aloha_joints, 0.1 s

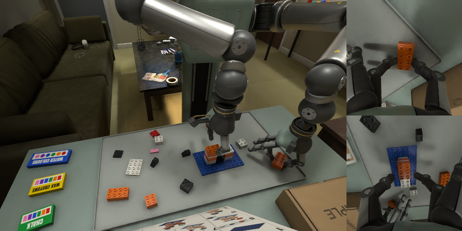R joints 112 11 -115 86 -73 26 -30, 555 -56 105, -5 -2 -100, -97 -22 6, 43, tips 0 -31 145, 23 102 130, 0 29 147, -23 103 129. L joints 104 27 -117 87 -69 16 18, 578 171 28, -3 -4 -100, 66 75 -5, 25, tips 0 23 144, 23 -92 138, 0 -19 146, -23 -95 136. Torso joints 629. Base. Camera 937 -195 560, -76 1 -65, 4 100 -3
[1.814, 0.476, -2.050, 1.522, -1.198, 0.276, 0.314, 0.20, 0.000, 0.023, 0.144, 0.023, -0.092, 0.138, 0.000, -0.019, 0.146, -0.023, -0.095, 0.136, 1.962, 0.198, -2.015, 1.497, -1.271, 0.450, -0.521, 0.34, 0.000, -0.031, 0.145, 0.023, 0.102, 0.130, 0.000, 0.029, 0.147, -0.023, 0.103, 0.129, 0.629, 0.000, 0.000, 0.000]

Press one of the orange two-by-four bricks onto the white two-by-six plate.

[1.827, 0.469, -2.044, 1.526, -1.209, 0.288, 0.305, 0.08, 0.000, -0.004, 0.132, 0.023, -0.086, 0.142, 0.000, 0.019, 0.125, -0.023, -0.087, 0.140, 1.963, 0.214, -2.027, 1.483, -1.270, 0.457, -0.481, 0.34, 0.000, -0.032, 0.145, 0.023, 0.102, 0.129, 0.000, 0.030, 0.147, -0.023, 0.102, 0.129, 0.629, 0.000, 0.000, 0.000]
